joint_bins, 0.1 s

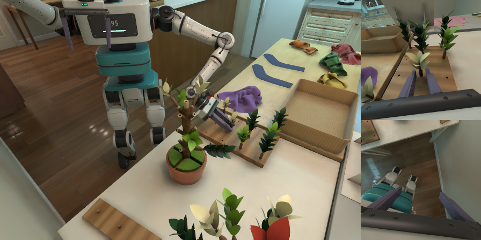R joints 129 20 -88 105 -45 104 -113, 285 -75 428, -9 -17 -98, 36 -92 12, 128. L joints 48 66 -95 109 3 -89 129, 430 510 47, 46 71 -53, 84 -54 0, 32. Torso joints 372. Base. Camera 1103 203 694, -76 7 -65, 11 99 -2

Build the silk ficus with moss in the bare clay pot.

128 128 128 128 128 128 128 255 128 128 128 128 128 128 128 0 128 128 128 128
